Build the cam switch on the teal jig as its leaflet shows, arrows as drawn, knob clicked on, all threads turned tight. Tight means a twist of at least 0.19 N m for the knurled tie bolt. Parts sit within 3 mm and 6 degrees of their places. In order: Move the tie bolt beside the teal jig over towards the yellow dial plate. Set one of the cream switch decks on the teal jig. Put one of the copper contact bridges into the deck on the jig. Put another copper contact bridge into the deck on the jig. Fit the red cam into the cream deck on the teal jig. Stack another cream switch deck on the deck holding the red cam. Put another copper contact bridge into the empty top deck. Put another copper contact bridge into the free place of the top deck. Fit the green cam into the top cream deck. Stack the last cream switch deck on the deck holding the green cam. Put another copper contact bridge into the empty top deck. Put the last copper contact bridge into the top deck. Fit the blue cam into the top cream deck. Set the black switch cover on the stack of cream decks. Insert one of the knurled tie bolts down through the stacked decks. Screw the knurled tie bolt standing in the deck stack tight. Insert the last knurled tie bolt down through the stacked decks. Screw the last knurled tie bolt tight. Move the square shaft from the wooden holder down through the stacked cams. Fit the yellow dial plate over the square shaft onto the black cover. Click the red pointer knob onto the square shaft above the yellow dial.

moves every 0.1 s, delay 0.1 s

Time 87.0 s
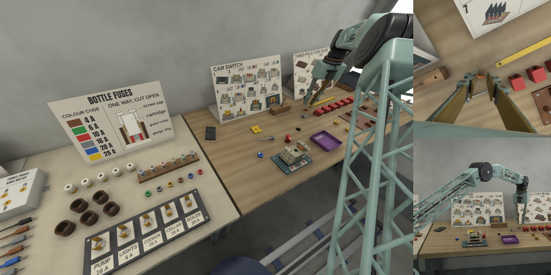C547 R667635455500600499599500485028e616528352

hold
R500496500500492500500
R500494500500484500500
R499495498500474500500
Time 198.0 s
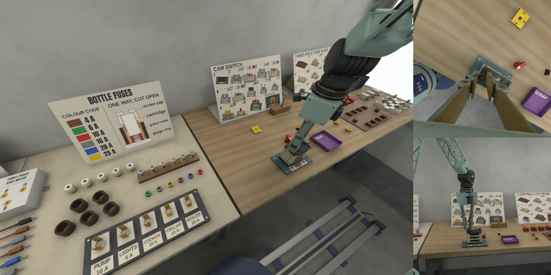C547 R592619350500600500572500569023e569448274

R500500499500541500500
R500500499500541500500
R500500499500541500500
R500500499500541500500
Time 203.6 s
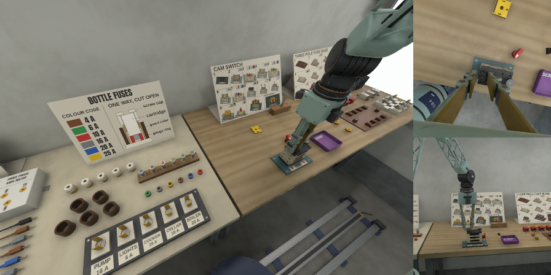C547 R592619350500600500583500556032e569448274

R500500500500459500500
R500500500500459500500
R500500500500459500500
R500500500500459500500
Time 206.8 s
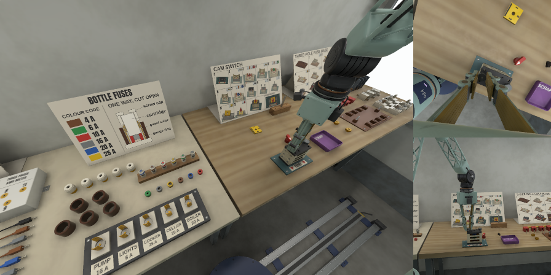C547 R592619350500600500580500560023e569448274

R500500499500542500500
R500500499500542500500
R500500499500541500500
R500500499500541500500
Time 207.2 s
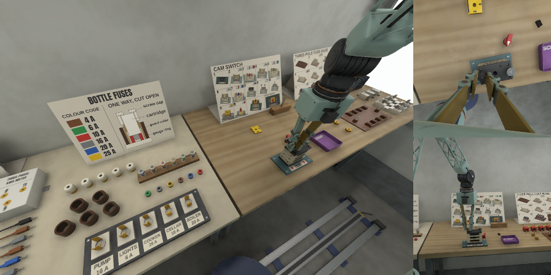C547 R592619350500600500600500502023e568448274

R500500499500541500500
R500500499500541501500
R500500499500541501500
R500500499500541501500
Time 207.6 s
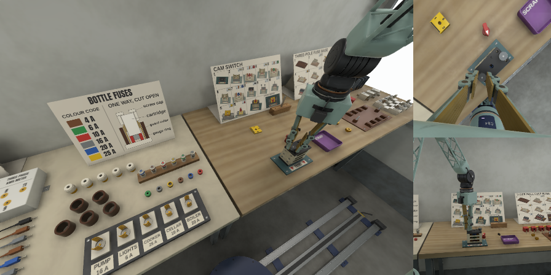C547 R592619350500600500583500445023e568448274

R500500499500541500500
R500500499500541500500
R500500499500541500500
R500500500500541501500
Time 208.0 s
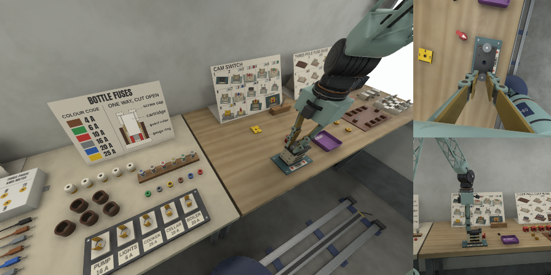C547 R592619350500600500537500407023e568448274

R500500500500541501500
R500500500500541500500
R499500500500542499500
R499500500500541500500
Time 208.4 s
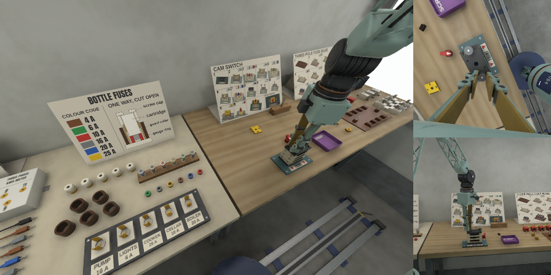C547 R592619350500600500477500403023e569448274

R500500500500541501500
R500500500501541501500
R500500500500541500500
R500500500500541500500
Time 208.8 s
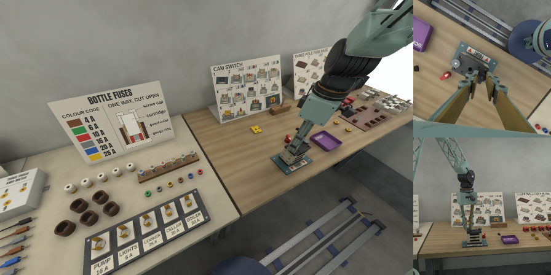C547 R592619350500600500426500433023e569448274

R500500500500541500500
R500500500500541500500
R500500500500536500500
R500500500500521500500
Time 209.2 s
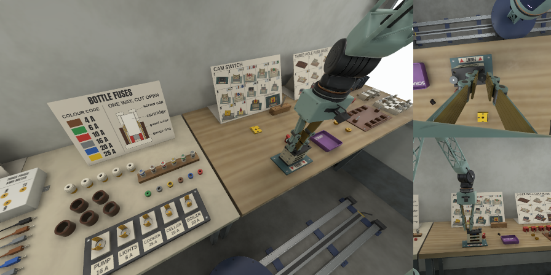C547 R592619350500600500401500488023e569448274

R500500500500507500500
hold
hold
R500500500500497500510
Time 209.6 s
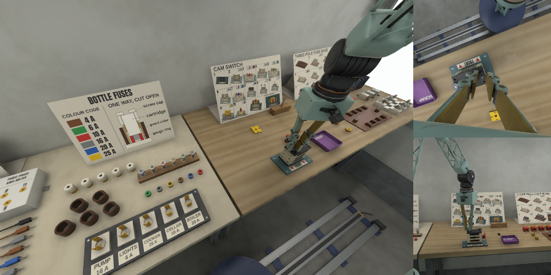C547 R592619350500600500400500507023e568448274

R500500500500492500508
R500500500500479500500
R500500500500466500500
R500500500500460500500
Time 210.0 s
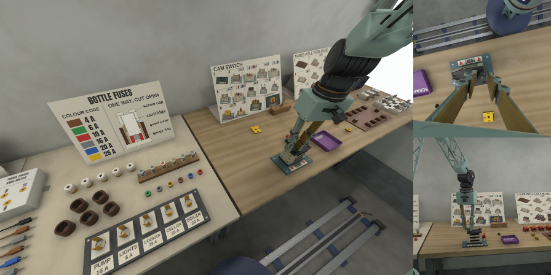C547 R592619350500600500401500485032e568448274

R500500500500459500500
R500500500500459500500
R500500500500459500500
R500500500500459500500
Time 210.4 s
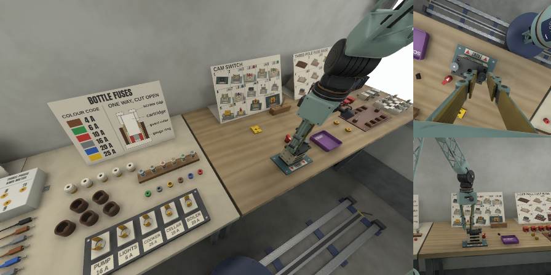C547 R592619350500600500427500431032e568447274

R500500500500459500500
R500499500500459500500
R500499500500459500500
R500500500500459500500
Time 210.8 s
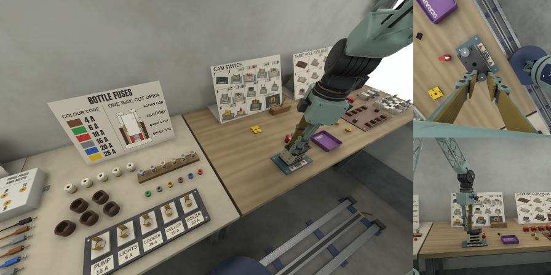C547 R592619350500600500480500402032e568447274

R500501500500459500500
R500500500500459500500
R500500500500459500500
R500500500500459500500
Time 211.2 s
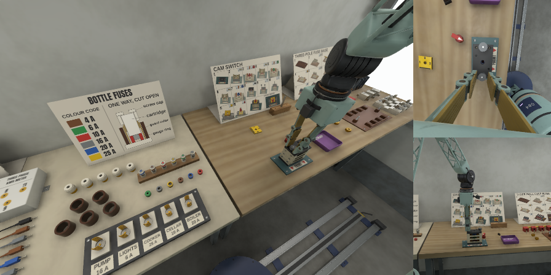C547 R592619350500600500539501408032e569447274

R500500500500459500500
R500500500500459499500
R500500500500459499500
R500500500500459500500
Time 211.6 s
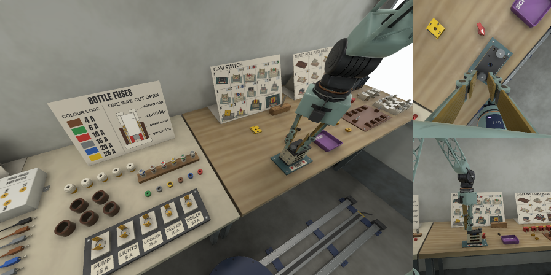C547 R592619350500600500585500447032e569447274

R500499500500459500500
R500500500500459500500
R500500500500459500500
R501500500500459500500
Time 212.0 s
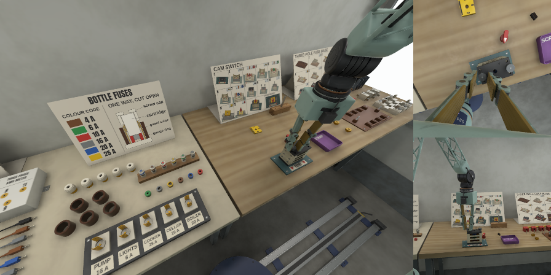C547 R592619350500600500600500506032e569447274

R500500500500459500500
R500500500500459500500
R500500500500459500500
R500500500500459500500
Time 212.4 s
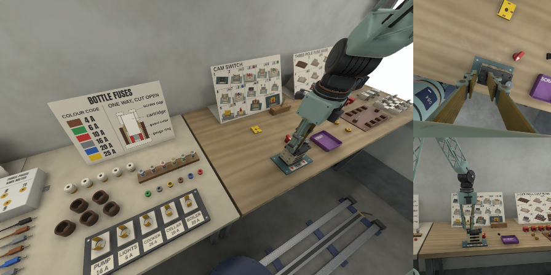C547 R592619350500600500579500562032e569448274

R500500500500459500500
R500500500500459500500
R500500500500459499500
R500500500500459499500
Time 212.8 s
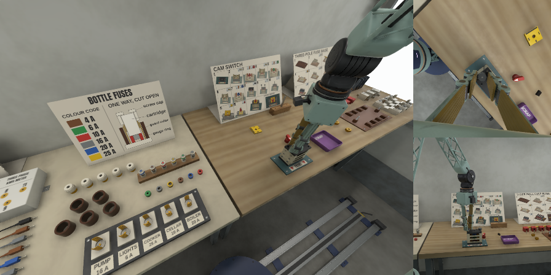C547 R592619350500600500529500596032e569448274

R499500500500459500500
R500500500500460500500
R500500500500460500500
R500500500500459500500
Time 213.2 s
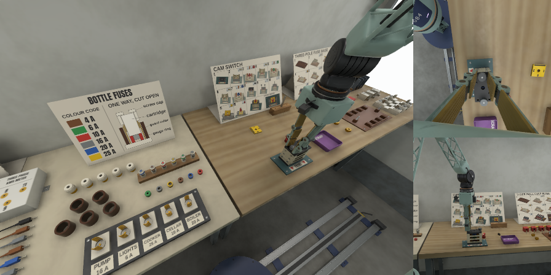C547 R592619350500600500469500595032e568448274

R500500500500459500500
R500500500500459500500
R500499500500464500500
R500500500500479500500
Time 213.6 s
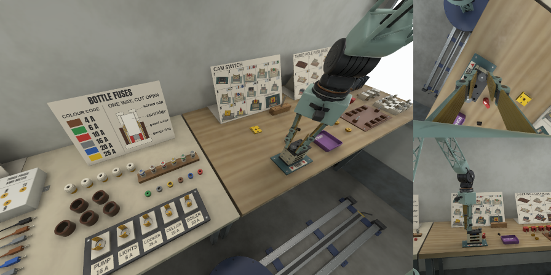C547 R592619350500600500421500561032e568447274

R500500500500493500500
hold
hold
R500500500500503500482
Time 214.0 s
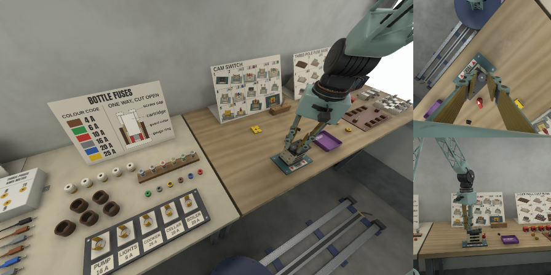C547 R592619350500600500414500551032e568447274

R500500500500508500500
R500500500500521500500
R500500500500534500500
R500500500500540500500
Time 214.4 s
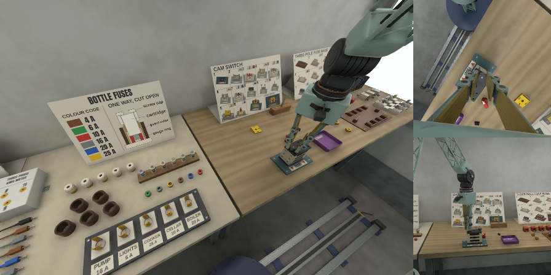C547 R592619350501600500427500568024e568447274

R500500500500542500500
R501500500500541501500
R501500500500541501500
R500500500500541500500
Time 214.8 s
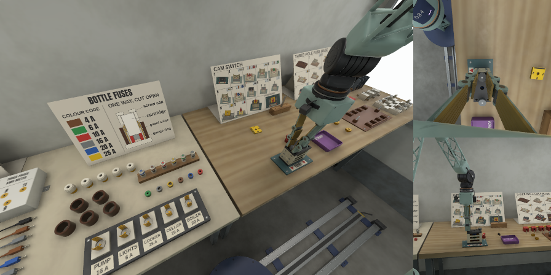C547 R592619350500600500479500598023e569448274

R500500500500541499500
R500500500500541499500
R501500499500542500500
R500500499500542500500
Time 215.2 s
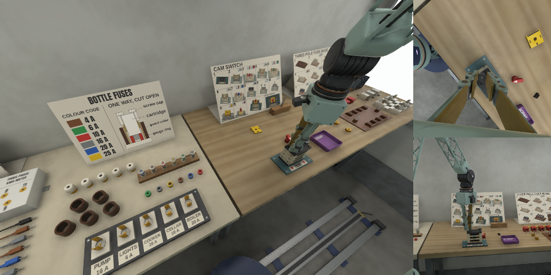C547 R592619350500600500539500592023e568448274

R501500499500541500500
R500500499500541500500
R500500499500541500500
R500500499500541500500
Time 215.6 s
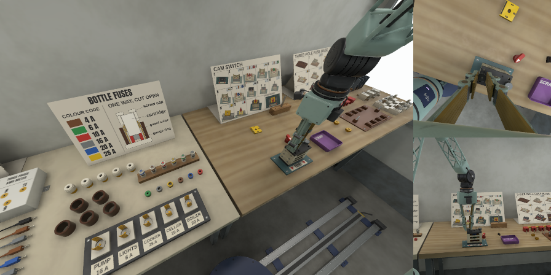C547 R592619350500600500585500553023e568448274

R500500499500541500500
R500500499500542500500
R500500499500541500500
R500500499500541500500
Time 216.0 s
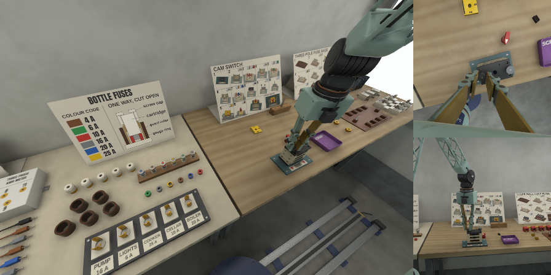C547 R592619350500600500600500495023e569448274

R500500499500541500500
R500500499500541500500
R500500499500541500500
R500500499500542500500
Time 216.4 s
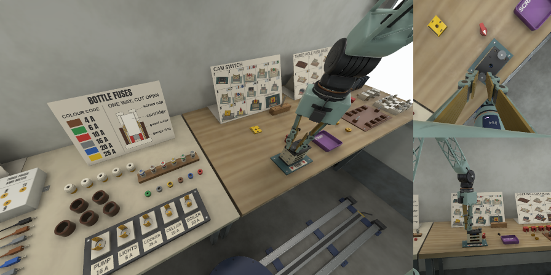C547 R592619350500600500579500439023e569448274

R499500499500541500500
R499500499500541500500
R499500499500541501500
R500500499500541501500
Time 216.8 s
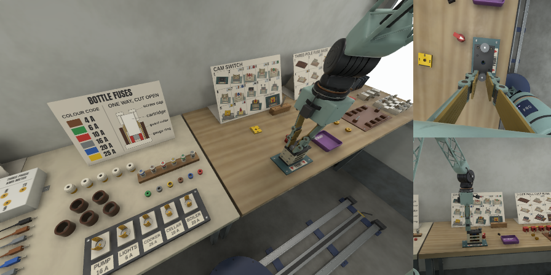C547 R592619350501600500531500405023e568448274

R500500499500541501500
R499500500500541500500
R499500500500542500500
R499500500500542500500
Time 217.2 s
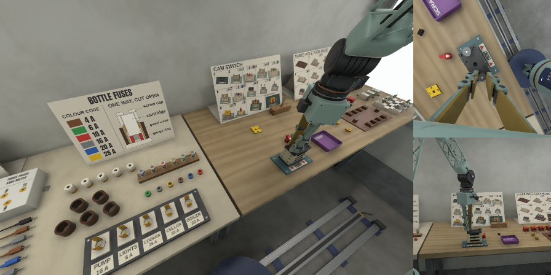C547 R592619350501600500471500404023e568448274

R499500500501541501500
R499500500501541501500
R500500500500541500500
R500500500500541500500
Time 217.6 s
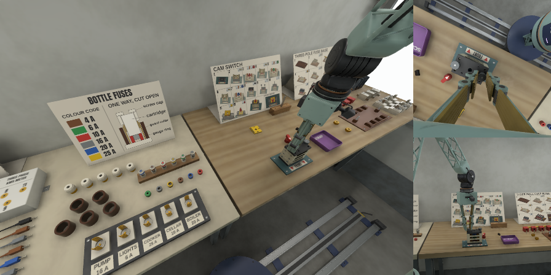C547 R592619350500600500421500439023e569448274

R499500500500541500500
R500500500501541500500
R500500500500537500500
R500500500500521500500
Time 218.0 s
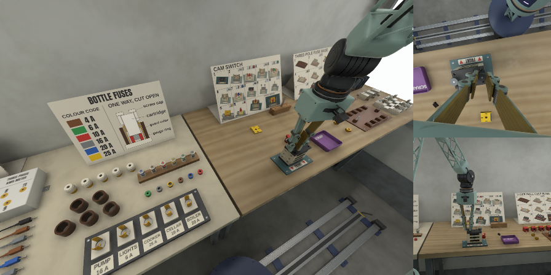C547 R592619350500600500400500494023e568447274

R500500500500507500500
hold
hold
R500500500500497500510
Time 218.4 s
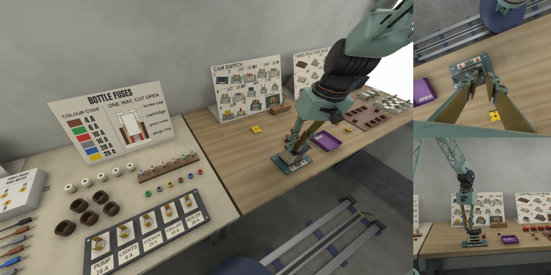C547 R592619350500600500400500506023e568448274

R500500500500492500508
R500500500500479500500
R500500500500466500500
R500500500500459500500
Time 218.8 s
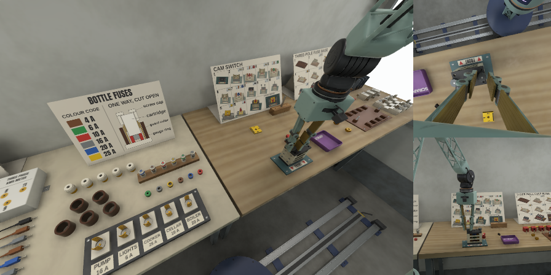C547 R592619350500600500401500484032e568447274

R500500500500459500500
R500500500500459500500
R500500500500459500500
R500500500500459500500
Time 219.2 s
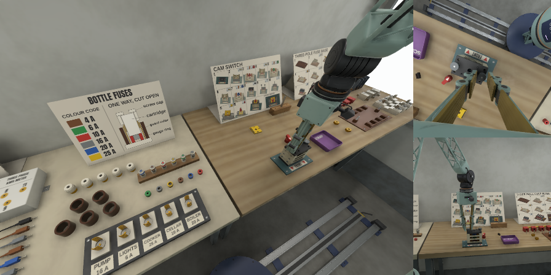C547 R592619350500600500428501430032e568447274

R500500500500459500500
R500500500500459500500
R500500500500459500500
R500500500499459500500
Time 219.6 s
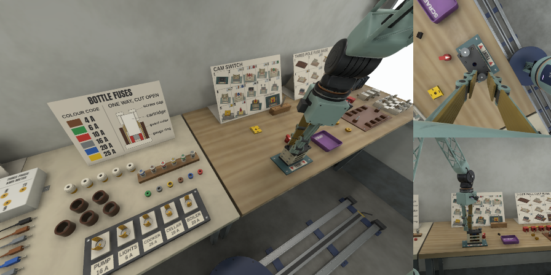C547 R592619350500600501481501402032e568447274

R500500500499459500500
R500500501500459500500
R500499500500459500500
R500500500500458500500
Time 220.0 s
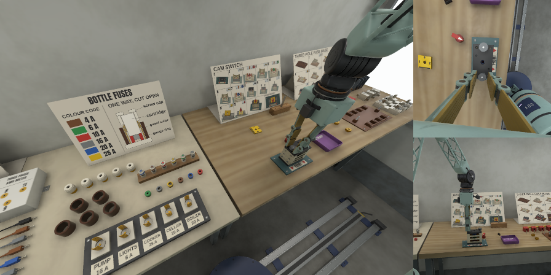C547 R592619350500600500541500409032e569448274

R500500500500459500500
R500500500500459500500
R500500500500459500500
R500500500500459500500
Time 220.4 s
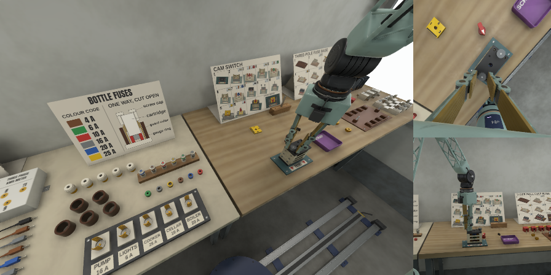C547 R592619350500600500586500449032e569448274

R500500500500459500500
R500500500500459500500
R500500500500459500500
R500500500500459500500
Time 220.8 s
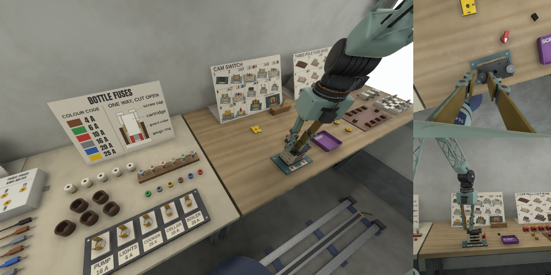C547 R592619350500600500600500507032e569448274

R500500500500459500500
R500500500500459500500
R500500500500459500500
R500499500500458500500
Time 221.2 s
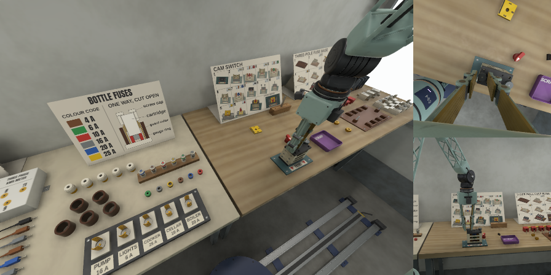C547 R592619350500600500578500563032e569448274

R500500500500459500500
R500500500500459500500
R500500500500459500500
R500500500500459500500
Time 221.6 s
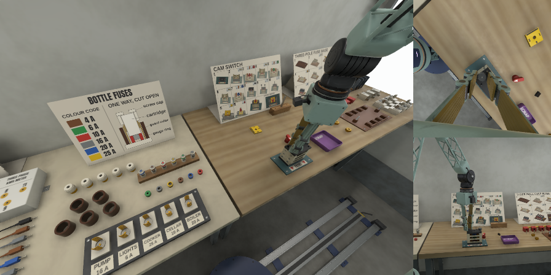C547 R592619350500600500527500596032e569448274

R500500500500459500500
R500500500500459500500
R500500500500459500500
R500500500500461500500
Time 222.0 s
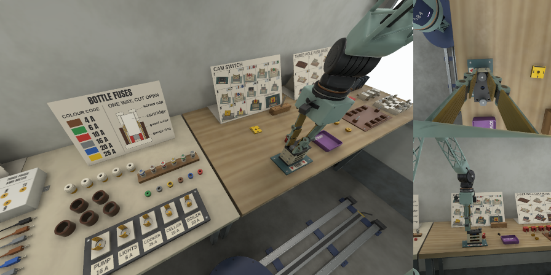C547 R592619350500600500467500594032e568448274

R500500500500474500500
hold
hold
hold
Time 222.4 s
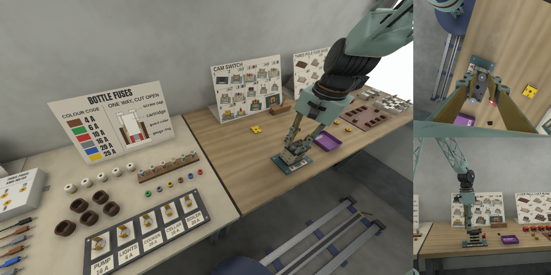C547 R592619350500600500439500580032e568448274

R500500500500503500481
R500500500500508500500
R500500500500521500500
R500500500500534500500
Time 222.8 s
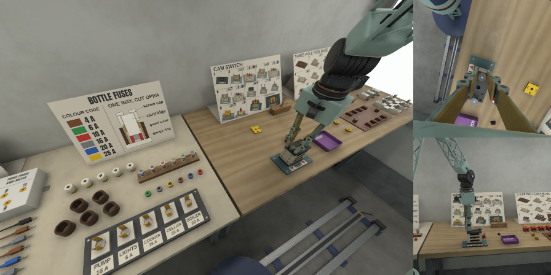C547 R592619350500600500447500585024e568448274

R500500500500540500500
R500500500500541500500
R500500500500541500500
R500500500500541500500
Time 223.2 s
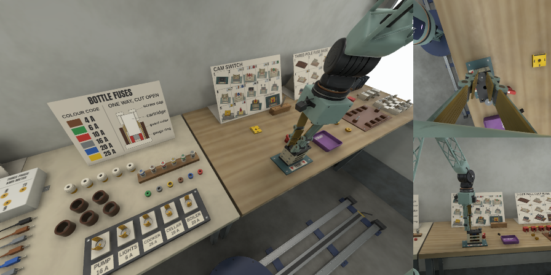C547 R592619350500600500502500600023e568448274

R500500500500541500500
R500500499500541500500
R500500499500541500500
R500500499500541500500
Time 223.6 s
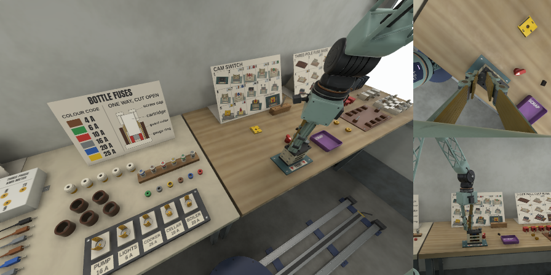C547 R592619350500600500559500581023e568448274

R500500499500541500500
R500500499500541500500
R500500499500541500500
R500500499500541500500
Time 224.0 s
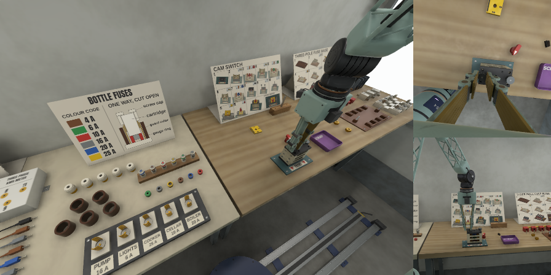C547 R592619350500600500595500533023e569448274

R500500499500540500500
R500500499500541500500
R500500499500541500500
R500500499500541500500
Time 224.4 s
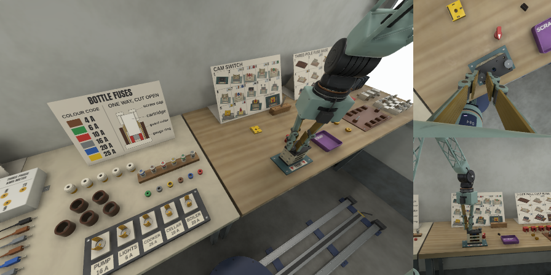C547 R592619350500600500596500473023e569448274

R500500499500541500500
R500500499500541500500
R500500499500541500500
R500500499500541501500
